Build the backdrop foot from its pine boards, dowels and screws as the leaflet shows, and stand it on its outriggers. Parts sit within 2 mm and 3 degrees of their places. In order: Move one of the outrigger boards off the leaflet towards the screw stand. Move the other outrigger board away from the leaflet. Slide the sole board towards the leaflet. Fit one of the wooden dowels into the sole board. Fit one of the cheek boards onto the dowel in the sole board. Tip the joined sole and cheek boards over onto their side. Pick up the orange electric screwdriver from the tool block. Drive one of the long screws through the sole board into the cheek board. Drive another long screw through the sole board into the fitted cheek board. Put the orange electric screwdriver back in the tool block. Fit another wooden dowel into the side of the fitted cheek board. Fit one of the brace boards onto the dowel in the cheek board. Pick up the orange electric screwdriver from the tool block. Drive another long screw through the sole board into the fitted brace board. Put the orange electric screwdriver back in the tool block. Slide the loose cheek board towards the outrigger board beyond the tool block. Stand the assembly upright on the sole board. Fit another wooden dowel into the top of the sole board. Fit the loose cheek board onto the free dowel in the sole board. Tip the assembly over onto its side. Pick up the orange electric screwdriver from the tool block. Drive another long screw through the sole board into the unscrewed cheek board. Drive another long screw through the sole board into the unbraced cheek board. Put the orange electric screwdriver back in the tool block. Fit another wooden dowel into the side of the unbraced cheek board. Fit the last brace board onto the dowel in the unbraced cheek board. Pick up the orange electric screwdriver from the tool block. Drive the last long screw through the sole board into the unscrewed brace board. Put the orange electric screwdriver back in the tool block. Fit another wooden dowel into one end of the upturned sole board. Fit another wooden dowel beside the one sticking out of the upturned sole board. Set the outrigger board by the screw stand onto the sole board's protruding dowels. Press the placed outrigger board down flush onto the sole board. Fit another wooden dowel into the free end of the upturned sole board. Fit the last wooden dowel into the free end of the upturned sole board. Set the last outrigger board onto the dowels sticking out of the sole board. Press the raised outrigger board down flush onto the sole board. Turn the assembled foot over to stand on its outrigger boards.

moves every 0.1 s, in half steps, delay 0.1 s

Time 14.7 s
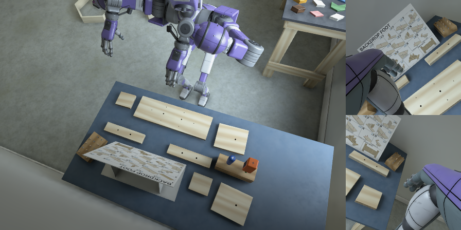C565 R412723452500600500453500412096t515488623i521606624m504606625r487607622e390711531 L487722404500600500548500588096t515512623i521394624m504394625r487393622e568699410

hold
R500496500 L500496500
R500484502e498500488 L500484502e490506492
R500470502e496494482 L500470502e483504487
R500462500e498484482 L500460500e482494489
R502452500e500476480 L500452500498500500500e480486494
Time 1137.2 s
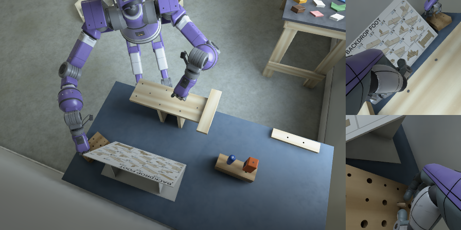C565 R362792335476597491535500406009t517530607i518564608m506543574r490540566e343746432 L494739382501600501565499576000t541418587i521457564m505460564r490463559e531740448

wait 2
R500500500t500501500
Rt500505499i500495500
hold
Rt500504500i500495500
Ri500495500
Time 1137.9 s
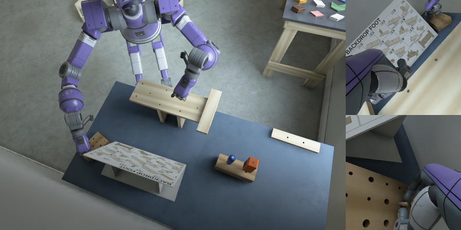C565 R362793335476597491535500406004t517533606i518561608m506543574r490540566e343747432 L494739382501600501565499576000t541418587i521457564m505460564r490463559e531740448

Ri500495500
Rt501502500i501495500
Rt500502500i500500499
Rt500501500
Rt500500498i500497498
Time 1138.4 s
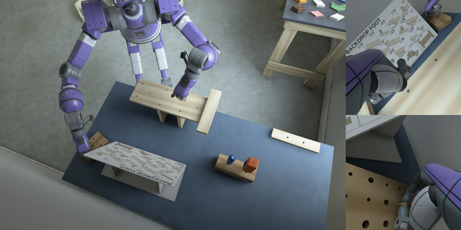C565 R362793335476597491535500406000t517536607i519557608m506543574r490540566e343747432 L494739382501600501565499576000t541418587i521457564m505460564r490463559e531740448

Rt501502498i501494498m500500497r500500498
Rt501504497i501492497r500500497
Ri501494498m500500497
R500500500t500506498m500500497r500500497
Ri501494497m500500497r500500497
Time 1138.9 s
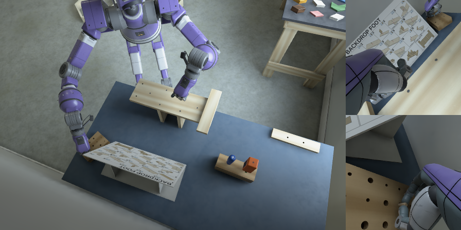C565 R362793335476597491535500406000t518536605i519554608m506543571r490540563e343747432 L494739382501600501565499576000t541418587i521457564m505460564r490463559e531740448

Rm500500497
Rm500500497r500500497
hold
Rm500500497r500501497
hold
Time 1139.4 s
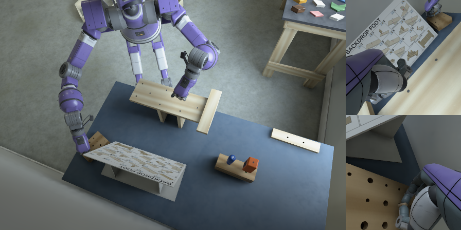C565 R362793335476597491535500406000t517536606i519554608m506543566r490540559e343747432 L494739382501600501565499576000t541418587i521457564m505460564r490463559e531740448

R498498499
R498496499m500501498r500501499
R498492499
R497488501
R496482500m500501500r500501499
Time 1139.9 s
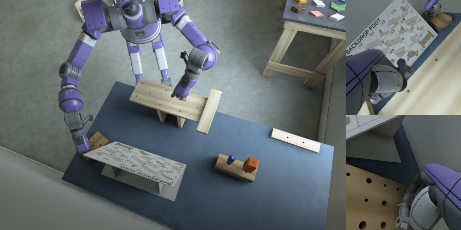C565 R361791334476597491535500406000t517536606i519554608m507544563r490542556e343746432 L494739382501600501565499576000t541418587i521457564m505460564r490463559e531740448

R496474500e493482497
R497466501
R498462499
R500464500
R500476500
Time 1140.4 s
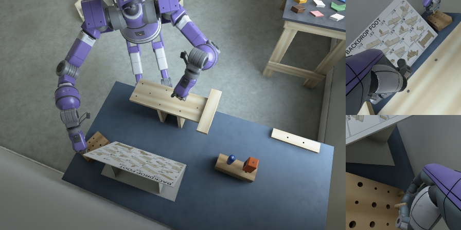C565 R361783334476597491535500406000t517536606i519554608m507545563r490543556e341742432 L494739382501600501565499576000t541418587i521457564m505460564r490463559e531740448

R500486500
hold
R500498500
hold
hold
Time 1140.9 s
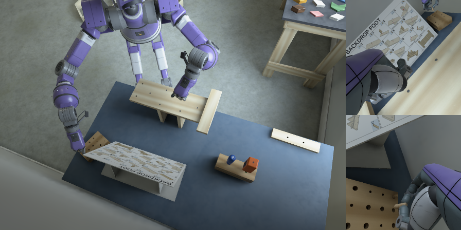C565 R361780335476597491535500406000t517536606i519554608m507545563r490543556e341741431 L494739382501600501565499576000t541418587i521457564m505460564r490463559e531740448

E490497
E466492
E433485
E402479
E384475
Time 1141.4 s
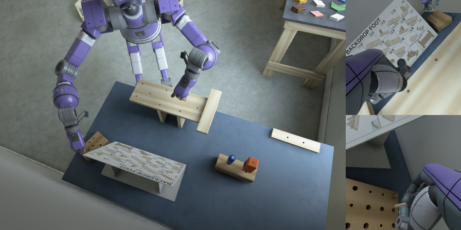C565 R361780335476597491535500406000t517536606i519554608m507545563r490543556e341741431 L494739382501600501565499576000t541418587i521457564m505460564r490463559e531740448

E384475
E401478
E433485
hold
hold
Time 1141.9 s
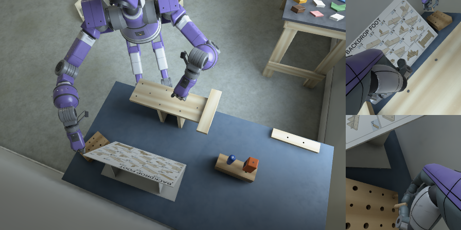C565 R361780335476597491535500406000t517536606i519554608m507545563r490543556e341741431 L494739382501600501565499576000t541418587i521457564m505460564r490463559e531740448

hold
hold
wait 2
R510494509500498500500
R524488519499494503500
R540478534499488503500
